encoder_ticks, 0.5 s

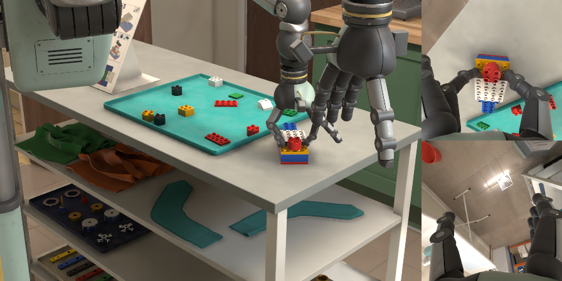R joints 3 131 -11 106 -70 37 17, 383 -551 345, 0 0 -100, 0 100 0, 126, tips 0 -75 145, 23 74 147, 0 74 147, -23 74 147. L joints 90 13 -111 81 -68 1 141, 566 54 56, 4 0 -100, -96 29 -4, 42, tips 0 31 145, 23 -97 133, 0 -29 147, -23 -96 134. Torso joints 813. Base. Camera -42 -1297 702, 26 88 -40, 96 -29 -1
2082,3533,1918,3252,1250,2466,2244,126,0,-75,145,23,74,147,0,74,147,-23,74,147,3072,2196,783,2964,1276,2059,3655,42,0,31,145,23,-97,133,0,-29,147,-23,-96,134,813,0,0,2048

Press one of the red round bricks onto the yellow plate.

2082,3533,1918,3252,1250,2465,2244,126,0,-75,145,23,74,147,0,74,147,-23,74,147,3101,2192,803,2951,1231,2111,3638,42,0,31,145,23,-102,129,0,-29,147,-23,-103,129,813,0,0,2048
